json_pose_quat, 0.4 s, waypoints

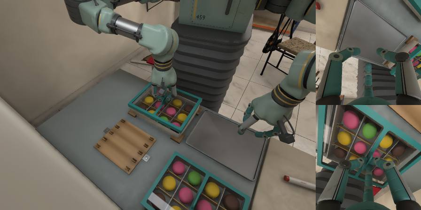R 388 -84 89, 1 4 -100, -20 -98 -4, 0, tips 0 -10 146, 6 4 146, -5 4 146. L 435 224 119, -3 -13 -99, 74 -67 7, 45, tips 0 30 147, 26 -15 146, -27 -15 147. Base. Camera 801 77 553, -60 -28 -75, -40 92 -2
{"right": {"position": [0.388, -0.084, 0.089], "rotation": [0.021, -0.995, 0.100, -0.001], "gripper": 0.000, "thumb": [0.000, -0.010, 0.146], "index": [0.006, 0.004, 0.146], "middle": [-0.005, 0.004, 0.146]}, "left": {"position": [0.435, 0.224, 0.119], "rotation": [0.055, 0.913, 0.403, -0.040], "gripper": 0.045, "thumb": [0.000, 0.030, 0.147], "index": [0.026, -0.015, 0.146], "middle": [-0.027, -0.015, 0.147]}, "base": [0.000, 0.000, 0.000]}

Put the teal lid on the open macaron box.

{"right": {"position": [0.388, -0.085, 0.088], "rotation": [0.021, -0.995, 0.102, -0.001], "gripper": 0.004, "thumb": [0.000, 0.004, 0.138], "index": [-0.011, -0.007, 0.134], "middle": [0.011, -0.007, 0.133]}, "left": {"index": [0.027, -0.016, 0.147]}}
